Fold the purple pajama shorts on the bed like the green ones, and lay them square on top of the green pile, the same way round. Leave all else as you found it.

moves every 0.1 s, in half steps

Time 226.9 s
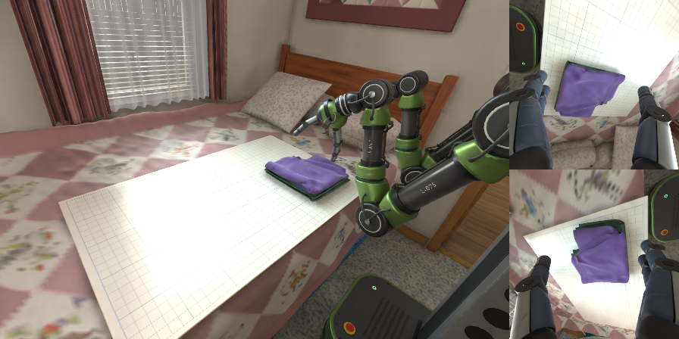C532 R614587493481596519550526417126t500425646i512574646m488574647e663617450 L554587433481596519417473550126t500576646i512426647m488427647e598616384

hold
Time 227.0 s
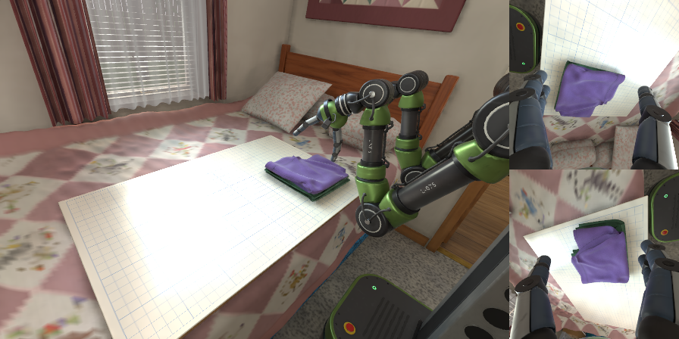C532 R614587493481596519550526417126t500425646i512574646m488574647e663617450 L554587433481596519417473550126t500576646i512426647m488427647e598616384

done
